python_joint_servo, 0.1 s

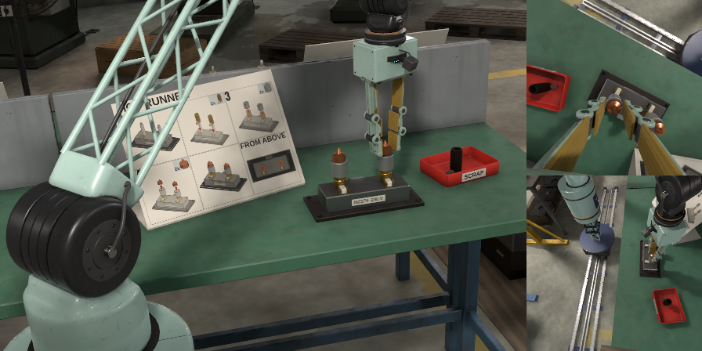R joints 51 44 86 0 49 -69, 584 -675 999, 0 0 -100, -31 95 0, 39. Torso joints 144. Camera -969 -83 1691, 89 -17 -42, -22 -97 -7
arm.servo_j([0.884, 0.770, 1.505, 0.001, 0.862, -1.196])
arm.gripper.move(0.039)
torso.move(0.144)

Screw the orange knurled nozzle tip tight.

arm.servo_j([0.884, 0.769, 1.506, 0.003, 0.862, -1.546])
